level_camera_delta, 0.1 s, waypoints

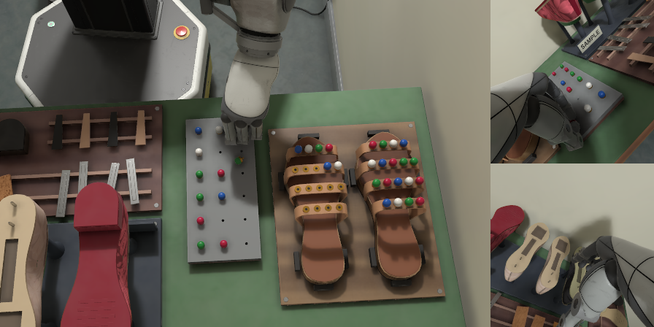R -406 538 267, 0 100 0, -9 0 -100, 104, tips 9 -10 133, 25 112 135, 7 113 135, -11 113 131. L -22 828 390, -1 100 -7, 21 7 98, 0, tips 18 -40 123, 19 -61 124, 7 -47 78, -11 -44 69. Base. Camera 839, -1 93 37, 100 2 0

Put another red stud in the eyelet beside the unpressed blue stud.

R500500500500500500500 L501489499499500500501t500496499i500503499m500500496r500500497 B500500500
